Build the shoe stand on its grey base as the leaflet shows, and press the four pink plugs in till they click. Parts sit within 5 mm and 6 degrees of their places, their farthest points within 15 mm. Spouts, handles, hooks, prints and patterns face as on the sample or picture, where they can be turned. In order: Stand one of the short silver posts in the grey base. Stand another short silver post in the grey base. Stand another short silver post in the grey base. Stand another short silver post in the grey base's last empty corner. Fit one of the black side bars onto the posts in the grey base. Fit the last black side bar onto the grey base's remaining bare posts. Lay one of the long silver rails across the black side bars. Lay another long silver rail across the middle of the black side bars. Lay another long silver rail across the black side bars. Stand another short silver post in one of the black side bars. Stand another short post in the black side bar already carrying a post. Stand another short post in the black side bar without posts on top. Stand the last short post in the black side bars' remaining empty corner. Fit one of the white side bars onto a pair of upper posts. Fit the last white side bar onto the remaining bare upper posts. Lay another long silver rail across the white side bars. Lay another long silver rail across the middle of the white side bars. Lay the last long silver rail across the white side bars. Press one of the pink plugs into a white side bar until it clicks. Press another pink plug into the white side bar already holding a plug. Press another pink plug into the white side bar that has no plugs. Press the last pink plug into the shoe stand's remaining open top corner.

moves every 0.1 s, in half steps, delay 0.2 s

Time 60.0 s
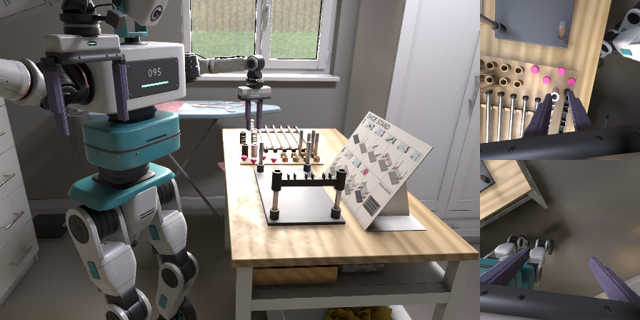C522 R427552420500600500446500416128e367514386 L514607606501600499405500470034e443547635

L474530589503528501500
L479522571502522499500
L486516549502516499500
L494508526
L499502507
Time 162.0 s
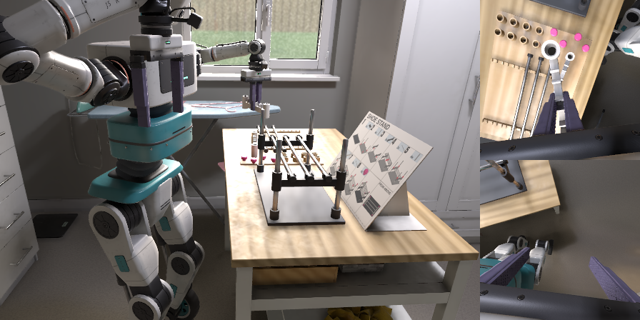C522 R457552439500600500466500406128e406514392 L520589627501600501414501450015e455538656

L521462398498478501500
L522462400498478501500
L522462400498480501500
L521460398497480499500
L521460398497478499500e599482446
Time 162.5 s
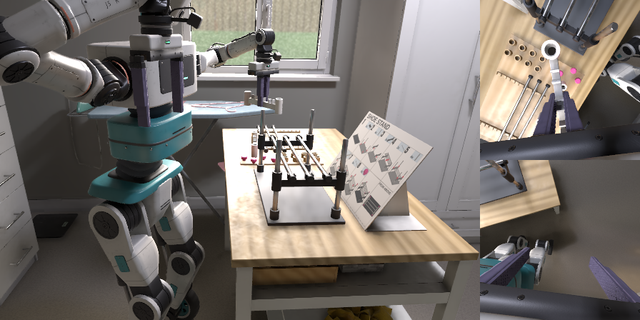C522 R457552439500600500466500406128e406514392 L526578598500600501426501433015e482535651

L522462400498478501500e594478440
L522462400500478500500e590476431
L521464398500478500500e580468426
L520468397498478501500e564450424
L522472396497478499500e549436424
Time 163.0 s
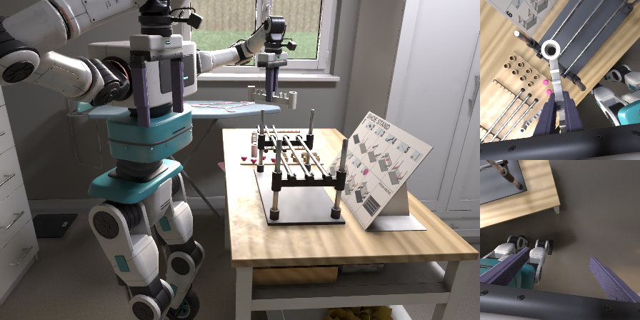C522 R457552439500600500466500406128e406513392 L531567570500600501441500419015e509529632

L521482394499478498500e541440421
L523492393499478498500e539456415
L523498393497478499500
L523502393497478499500
L523506393497478499500
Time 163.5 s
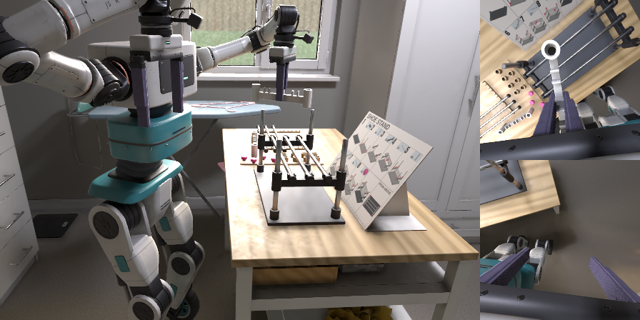C522 R457552439500600500466500406128e406514392 L537562541500600501460501408015e521515608

L524506391497478499500
L524506391497476499500
L523508393497476499500e505490396
L525508392499478498500e495492394
L525508392499478498500e489498388
